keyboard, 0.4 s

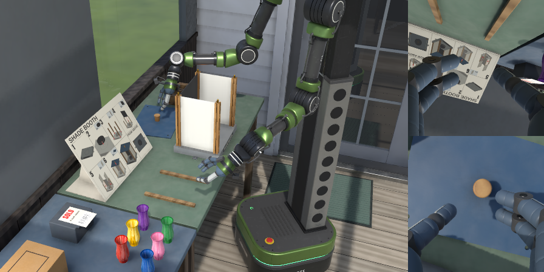R -194 1199 2136, -38 93 0, -15 -6 99, 43, tips 0 -31 145, 12 30 146, -12 30 147. L 5 1153 1517, -77 56 31, -23 21 -95, 38, tips 0 28 145, 12 -27 146, -12 -27 147. Base. Camera 2123, 1 54 84, 100 -1 0

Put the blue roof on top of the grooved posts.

R> a6 f18 w4 q1 l1 x1
